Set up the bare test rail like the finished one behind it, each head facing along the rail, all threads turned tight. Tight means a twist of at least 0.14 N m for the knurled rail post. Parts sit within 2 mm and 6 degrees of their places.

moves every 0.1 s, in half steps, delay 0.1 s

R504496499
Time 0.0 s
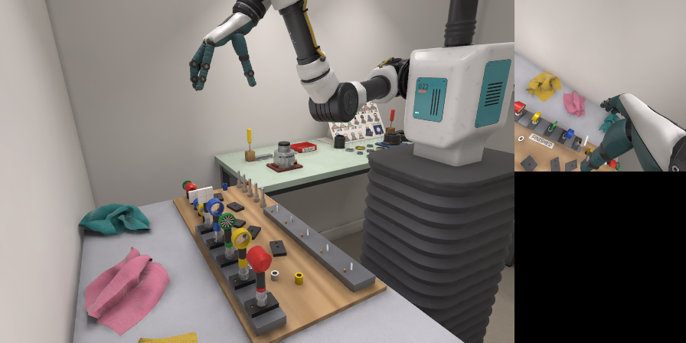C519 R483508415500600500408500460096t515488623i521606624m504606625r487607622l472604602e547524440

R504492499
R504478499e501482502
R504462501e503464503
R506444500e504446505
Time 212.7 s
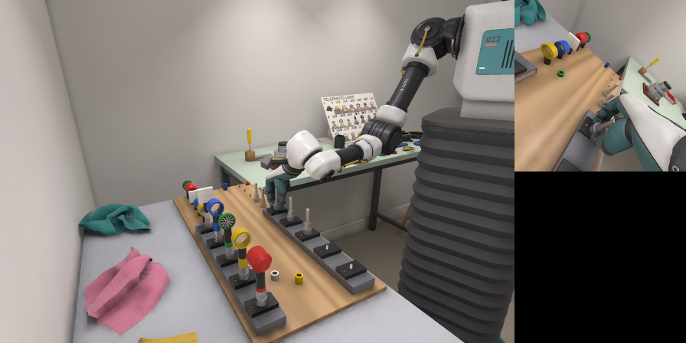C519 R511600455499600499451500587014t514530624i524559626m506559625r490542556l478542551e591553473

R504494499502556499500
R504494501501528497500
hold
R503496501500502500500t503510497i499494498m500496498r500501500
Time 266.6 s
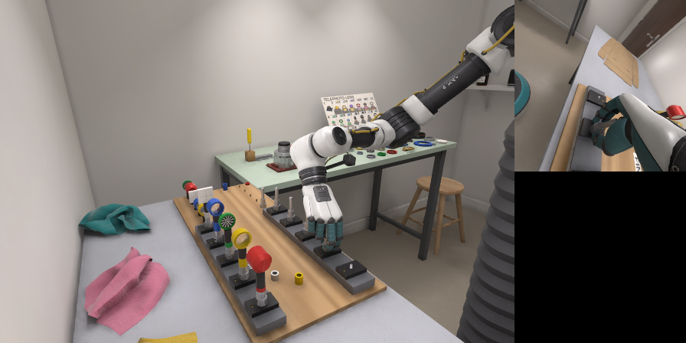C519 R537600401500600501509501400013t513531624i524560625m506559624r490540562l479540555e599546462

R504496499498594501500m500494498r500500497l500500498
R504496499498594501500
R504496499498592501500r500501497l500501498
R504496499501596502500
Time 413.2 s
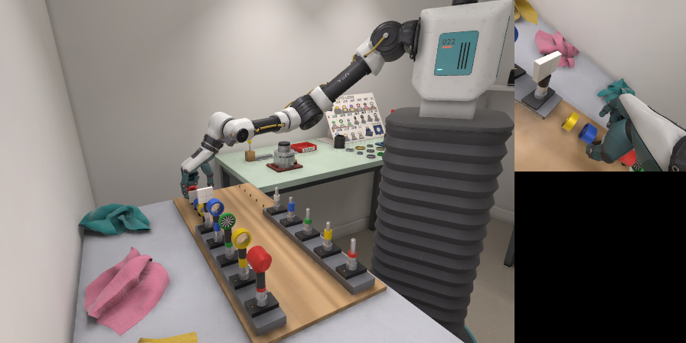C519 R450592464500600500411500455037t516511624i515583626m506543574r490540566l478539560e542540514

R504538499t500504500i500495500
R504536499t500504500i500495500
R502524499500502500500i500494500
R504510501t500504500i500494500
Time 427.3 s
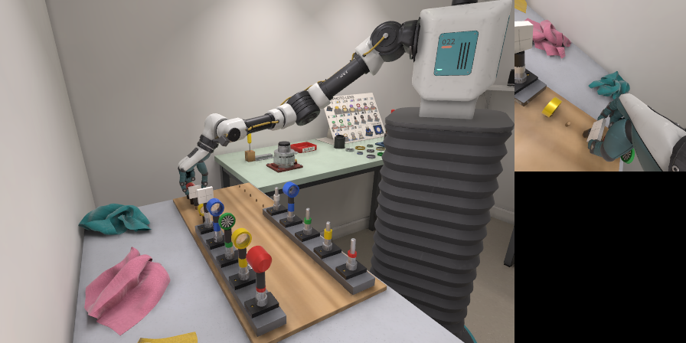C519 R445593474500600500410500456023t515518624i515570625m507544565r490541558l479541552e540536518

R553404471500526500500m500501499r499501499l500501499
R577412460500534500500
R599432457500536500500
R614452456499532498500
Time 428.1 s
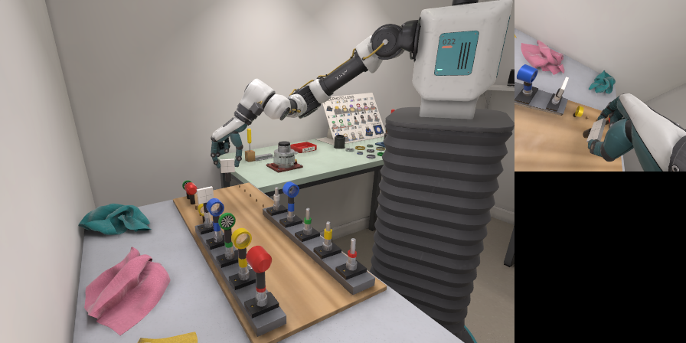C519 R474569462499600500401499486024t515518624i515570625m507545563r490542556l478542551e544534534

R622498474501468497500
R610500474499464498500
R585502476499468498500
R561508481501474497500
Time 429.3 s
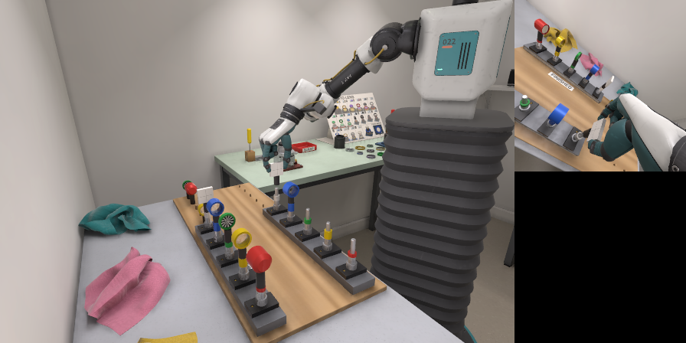C519 R511570455500600500410500456024t515518624i515570625m507545563r490542556l478542551e554539542

hold
hold
R501500496
R500500494
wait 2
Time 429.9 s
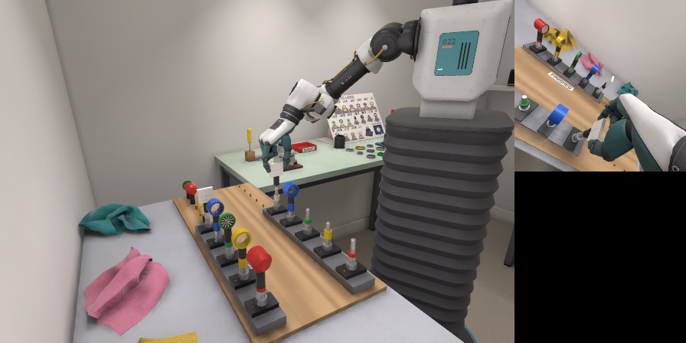C519 R511570455500600500410500456024t515518624i515570625m507545563r490542556l478542551e555540541

hold
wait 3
R503500497
R503504497
R503508497
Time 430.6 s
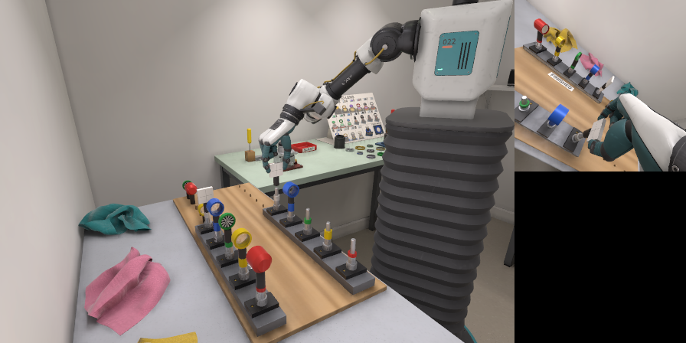C519 R510570454500600500410500456024t515518624i515570625m507545563r490542556l478542551e555541541

R503508497
R503506497
R501506497
R501508497
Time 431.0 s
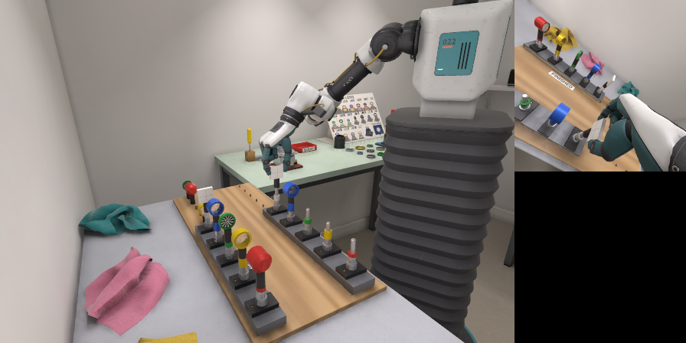C519 R511572454500600500410500456024t515518624i515570625m507545563r490542556l478542551e557543540

R501510497t500515497r500501499
R503510497
R501510497
R501510497
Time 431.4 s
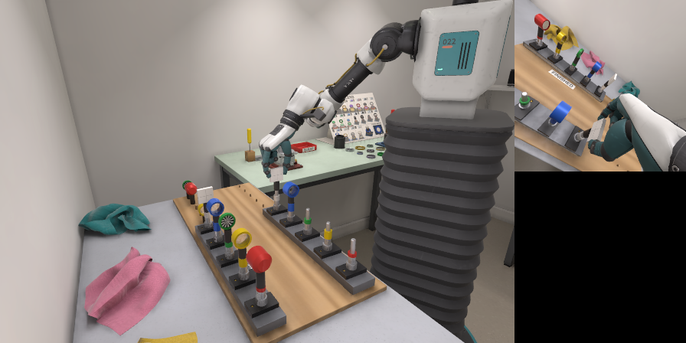C519 R511574454500600500410500456024t514518624i515570625m507545563r490543556l478542551e559545539

R501510497
R503510497
R503510497
R503510497
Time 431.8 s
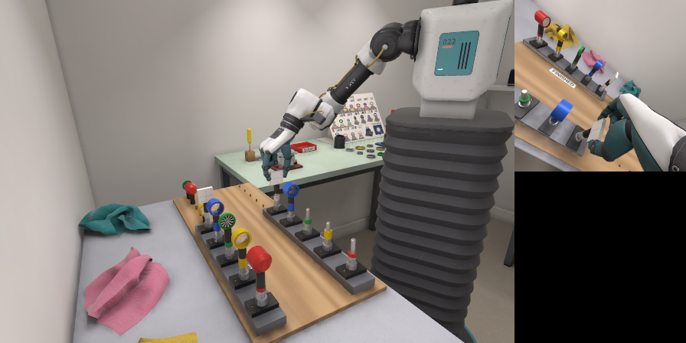C519 R511577454500600500410500456024t514518624i515570625m507545563r490543556l478542551e561547538

R501506497
R501502497
hold
hold
hold
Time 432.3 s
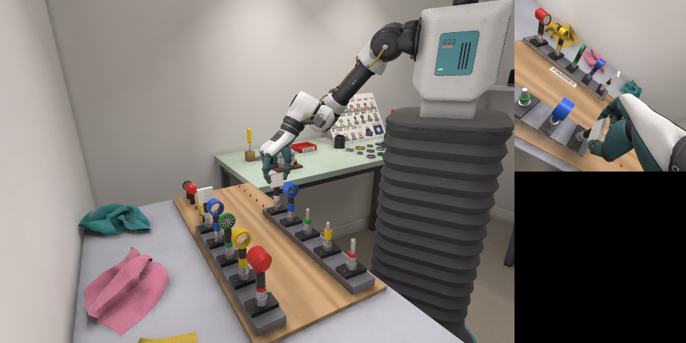C519 R511579454500600500410500456024t514518624i515570625m507545563r490543556l478542551e563549538

Rt501512498i502487497
Rt500505499i500495499
Rt500499500i500501500
Rt500497500i500503500
Rt500495500i500505500
Rt500490500i500513500m500499505r500499502l500499501
Rt501494500i500511500m500499506r500498506l501498505
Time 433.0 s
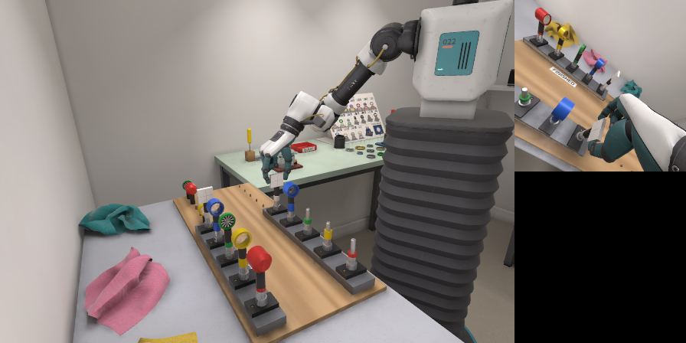C519 R511579454500600500410500456028t514516624i515572625m507545563r490543556l478542551e563549538

Rt501497500i500507500m500500506r500499505l500498504
Rm500500506r500499507l501498506
Rt500501500m500500505
Rm500500504r500499504l501499504
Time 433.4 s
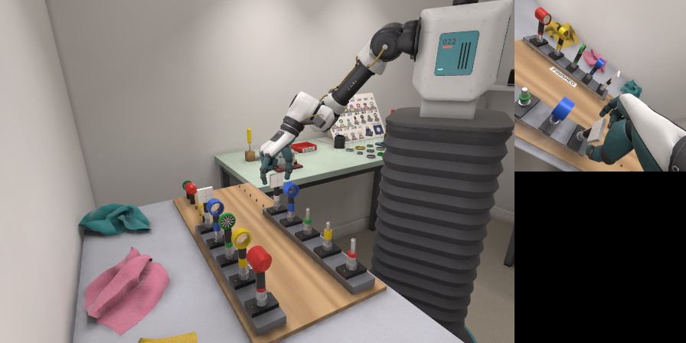C519 R511579454500600500410500456039t515509624i515583625m507544570r490541561l478540555e563549538

Rr500500502
hold
R501494497r500500501
R501490497
R501474497
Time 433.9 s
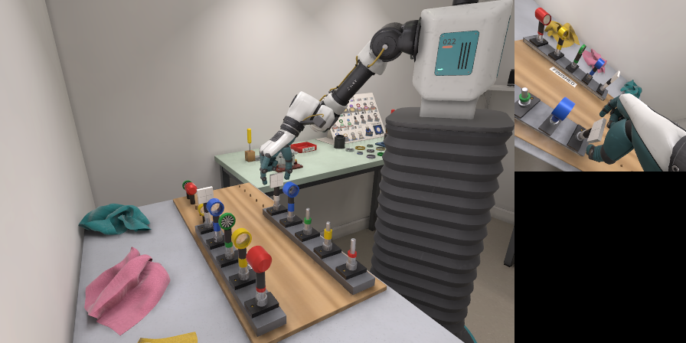C519 R511578454500600500410500456039t515510624i515583625m507544574r490540566l479539559e563548538

R501460497
R497456499500502500500
R494464502500504500500
R479476507500512500500
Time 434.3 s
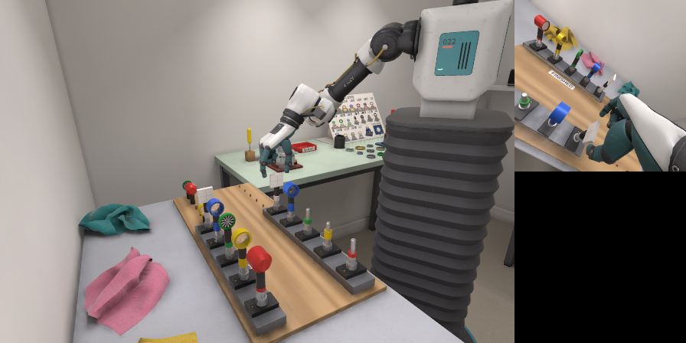C519 R511573454500600500410500456039t515510624i515583625m507544574r490540566l479539559e557542540

R459486517500522500500
R432494528500536500500
R408498541500546500500
R391496551500554500500
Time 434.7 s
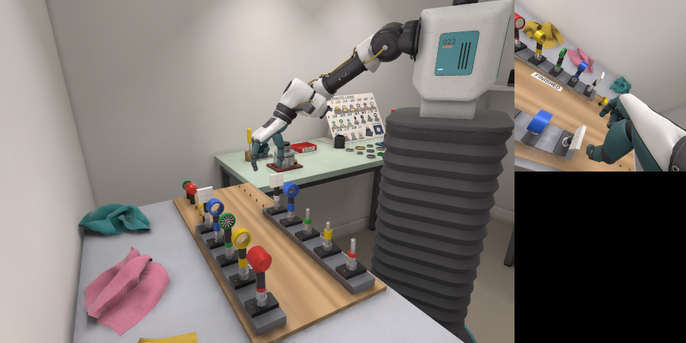C519 R502569458500600500405500469039t515510624i515583625m507544574r490540566l479539559e549532543

R379496560500556500500
R377496560500552500500
R374498564501548502500
R377500565503536501500
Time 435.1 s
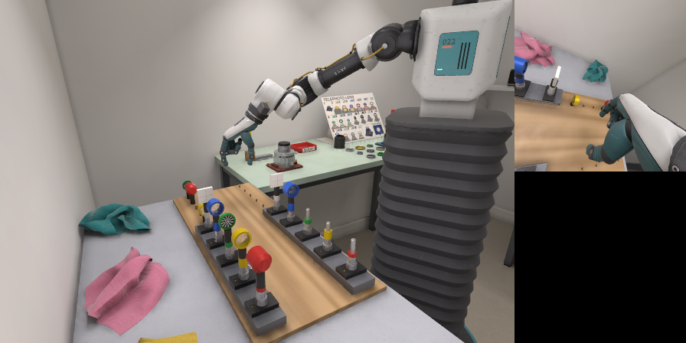C519 R482569468501600499400501502039t515510624i515583625m507544574r490540566l479539559e542526540

R378506564
R384522556501482502500
R395540545501450502500
R421550528501432502500
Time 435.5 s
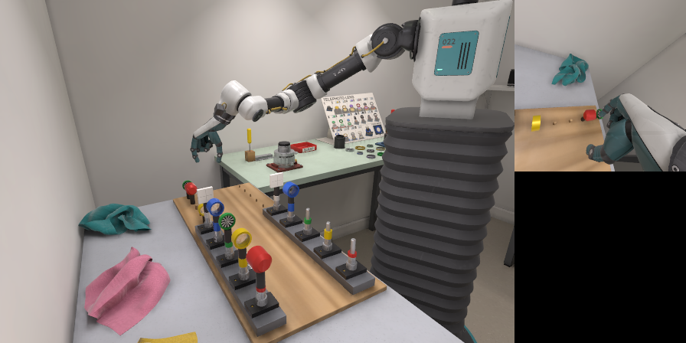C519 R454571482501600500402501518039t515510624i515583625m507544574r490540566l479539559e539528532

R447554512499432503500
R466554501499436504500
R480548497499446504500
R487534494501462504500
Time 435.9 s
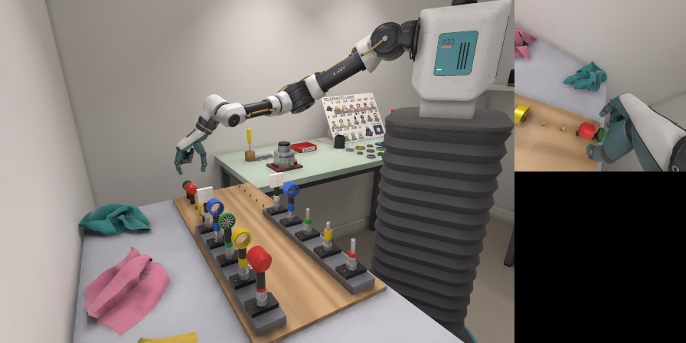C519 R441582487502600500403502474039t515510624i515583625m507544574r490540566l479539559e538529527

R496520495501476502500
R499508496501488502500
hold
R504498501500498500500
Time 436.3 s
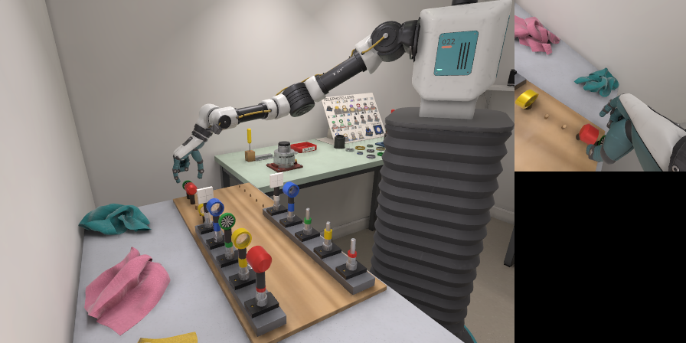C519 R438588486500600500410500456039t515510624i515583625m507544574r490540566l479539559e536530522

R504496501
hold
hold
hold
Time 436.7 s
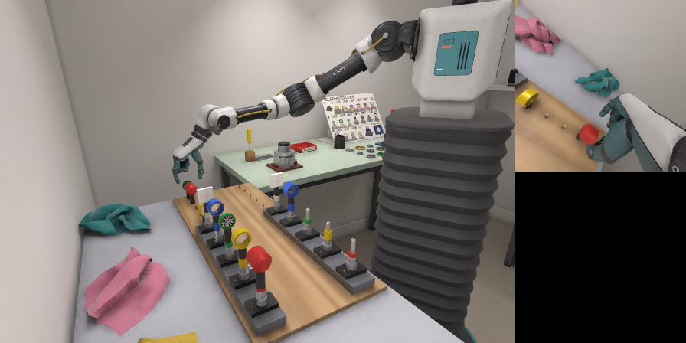C519 R438588486500600500411501455039t515510624i515583625m507544574r490540566l479539559e536530521

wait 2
R507494502
hold
R505494502
hold
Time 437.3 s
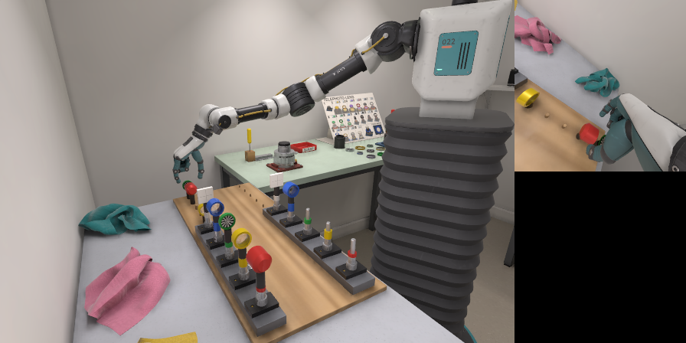C519 R439588486500600500411500455039t515510624i515583625m507544574r490540566l479539559e537530522

hold
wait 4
R504502499t500505500i500495500
R506512498
R506530498t500505500i500495500
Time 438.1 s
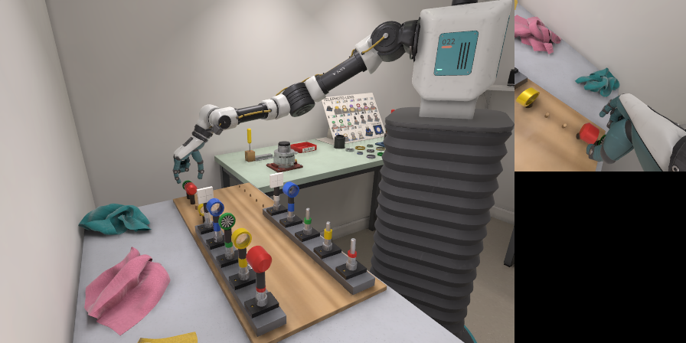C519 R439588486500600500411501455037t515511624i515583625m507544574r490540566l479539559e537530522

R506538498t500504500i500495500
R504534499t500504500i500495500
R504522501i500495500
R504508501t500504500i500495500
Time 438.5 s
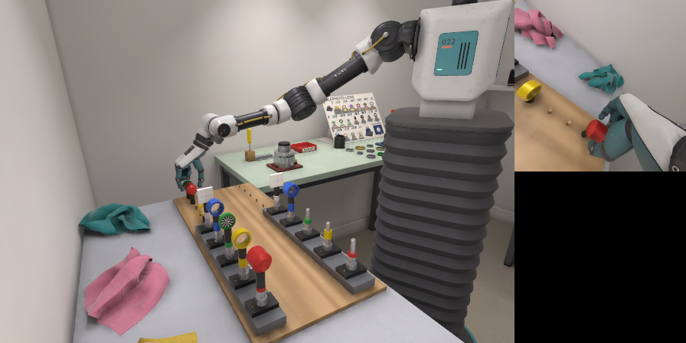C519 R439596486501600500411501455027t515517624i515575625m507544574r490540566l479539559e537533518

Rt500504500i500495500
R504496501t500504500i500495500
Rt500504500i500495500
Rt500502499
Rt501508499i501491498m500500498r500500498l500501498
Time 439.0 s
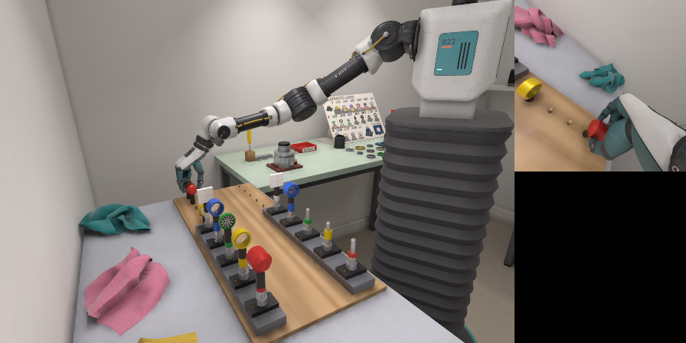C519 R439597486500600500411500455022t515520624i515571626m507544574r490540566l479539559e537533517

Rt501513497i502486496m500500497r500500497l501500497
Rt501514497m500500497
Rt501516497i502486497m500500497r500500497l501501497
Rm500500497r500500497l501500497
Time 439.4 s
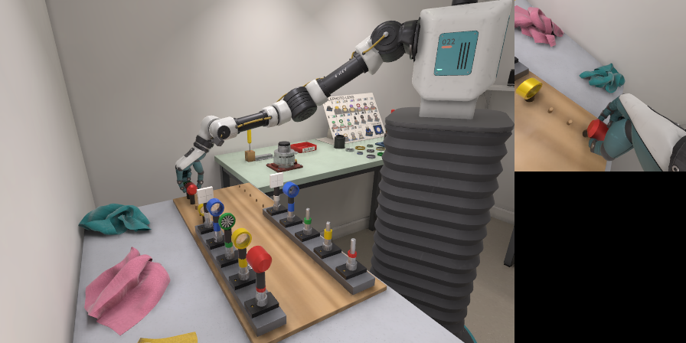C519 R439597486500600500411501455020t515521624i515568625m507544571r490540563l479539557e537533517

Rm500500497
R504488501i502486496m500500497r500500497l500500498
R503476501
R504450499m500500497r500501497l500501498
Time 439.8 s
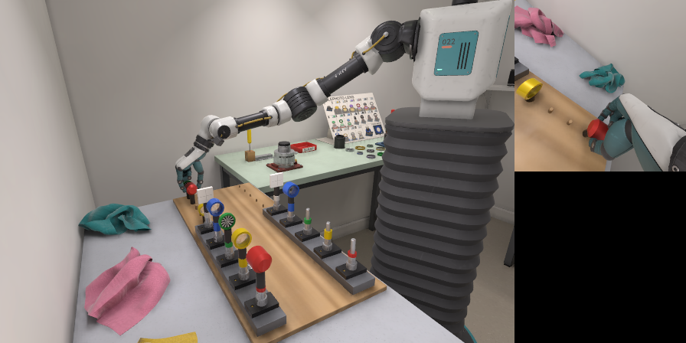C519 R439596486501600500411501455020t515521624i515569625m507544567r490540560l479539554e537533517

R507422495
R516404484m500500497
R530404466500502500500m500501498r500501498l500501499
R547422447500504500500
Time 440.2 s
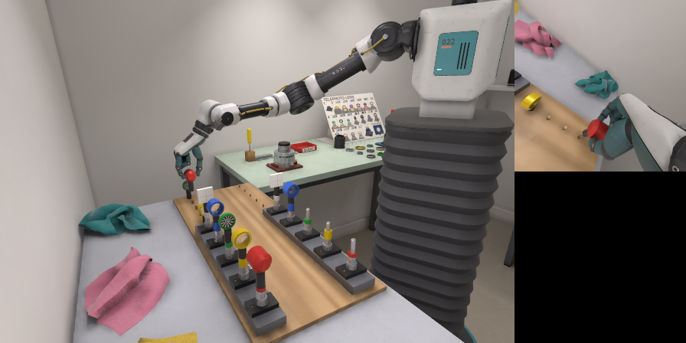C519 R440582484500600500411500455020t515521624i515569625m507544564r490541558l479540552e537528525

R557448433500504500500
R554472436500504500500r499502499l500501499
R540488450
R522496473
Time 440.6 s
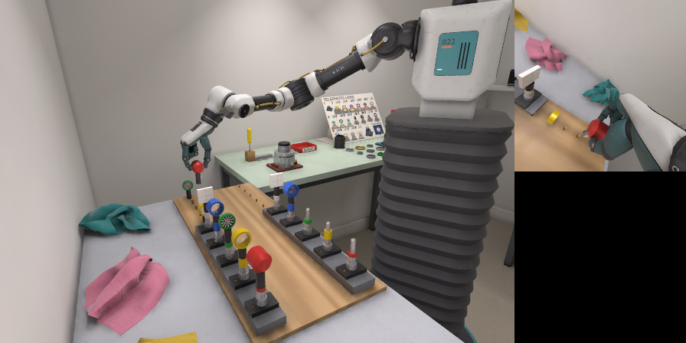C519 R450573472500600501409500458020t515521624i515569625m507545563r490542556l478541551e538526531

R511496488
hold
hold
hold
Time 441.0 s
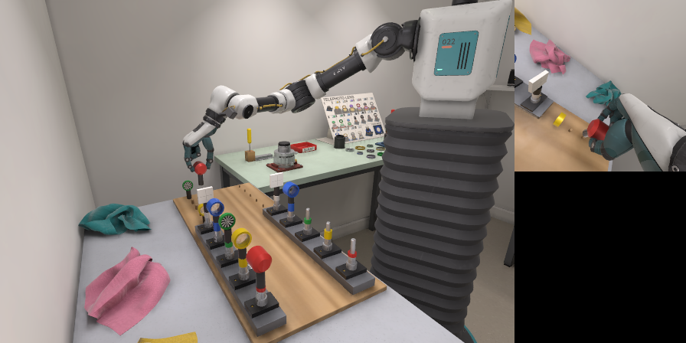C519 R452573470500600501409500458020t515521624i515569625m507545563r490543556l478542551e538528530

hold
hold
R503498501
hold
hold
R502496499
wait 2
B498503503
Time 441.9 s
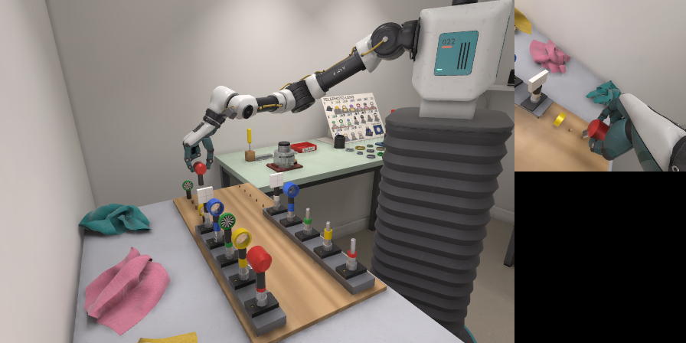C519 R452573470500600501409500458020t515521624i515569625m507545563r490543556l478542551e538528530

B494512511
B487524523
B480535533
B476542539
